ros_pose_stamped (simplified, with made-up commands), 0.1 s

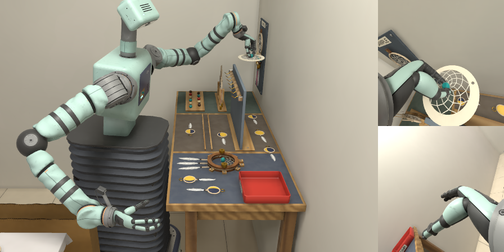R 233 -509 84, 85 53 8, 53 -85 -5, 81, tips 13 -10 103, 18 89 104, 3 90 105. L 544 432 353, 21 -25 -95, -67 -74 5, 8, tips 13 -22 104, 13 -47 105, 6 -38 53. Base. Camera 462 -1386 798, -12 90 -42, 99 13 0
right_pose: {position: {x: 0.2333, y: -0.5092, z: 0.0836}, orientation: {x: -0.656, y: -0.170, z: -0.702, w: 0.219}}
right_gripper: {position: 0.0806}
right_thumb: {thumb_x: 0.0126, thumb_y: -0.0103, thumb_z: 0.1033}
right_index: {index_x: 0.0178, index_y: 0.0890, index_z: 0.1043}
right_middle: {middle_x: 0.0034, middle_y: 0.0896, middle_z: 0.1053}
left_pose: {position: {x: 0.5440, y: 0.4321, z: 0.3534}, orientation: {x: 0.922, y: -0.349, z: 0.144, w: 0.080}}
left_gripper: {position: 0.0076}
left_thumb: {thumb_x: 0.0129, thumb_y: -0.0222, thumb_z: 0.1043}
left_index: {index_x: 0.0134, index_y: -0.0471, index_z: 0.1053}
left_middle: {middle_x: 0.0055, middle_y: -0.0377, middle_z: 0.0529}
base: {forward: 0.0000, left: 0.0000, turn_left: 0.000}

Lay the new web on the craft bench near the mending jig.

right_pose: {position: {x: 0.2334, y: -0.5090, z: 0.0838}, orientation: {x: -0.656, y: -0.171, z: -0.702, w: 0.219}}
left_pose: {position: {x: 0.5567, y: 0.3724, z: 0.3627}, orientation: {x: 0.877, y: -0.451, z: 0.134, w: 0.100}}
left_gripper: {position: 0.0000}
left_thumb: {thumb_x: 0.0142, thumb_y: -0.0361, thumb_z: 0.1005}
left_index: {index_x: 0.0155, index_y: -0.0335, index_z: 0.0995}
left_middle: {middle_x: 0.0055, middle_y: -0.0379, middle_z: 0.0534}
